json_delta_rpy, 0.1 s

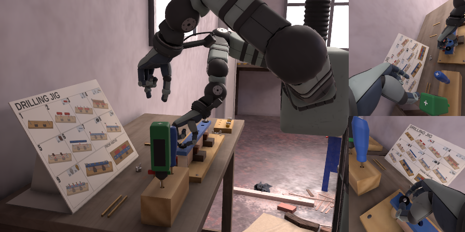R 406 92 88, -7 40 -92, 96 26 4, 12, tips 15 22 91, 15 55 92, 5 38 54, -9 36 48. L 409 321 285, 0 -1 -100, -86 51 -1, 26, tips 12 -13 104, 13 -66 105, 5 -36 62, -9 -34 55. Base. Camera 146 1099 432, 27 -94 -23, -96 -27 0

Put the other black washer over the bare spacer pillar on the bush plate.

{"right": {"position": {"x": 0.0, "y": 0.1, "z": -2.2}, "grip": 0.00}}
